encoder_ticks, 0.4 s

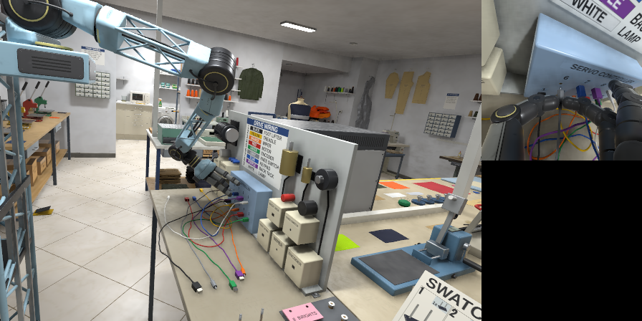R joints 16 98 41 104 24 -87 25, 712 115 132, 73 -34 -59, -11 -91 40, 4, tips 0 -17 160, 30 94 177, 0 11 161, -30 94 177. Torso joints 947. Base. Camera 230 -982 565, 43 87 -24, 90 -41 11
2235,3162,2515,3234,2317,1056,2338,4,0,-17,160,30,94,177,0,11,161,-30,94,177,947,0,0,2048

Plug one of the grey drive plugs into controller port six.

2225,3176,2538,3209,2355,1032,2343,0,0,-6,153,30,94,177,0,-5,152,-30,94,177,947,0,0,2048
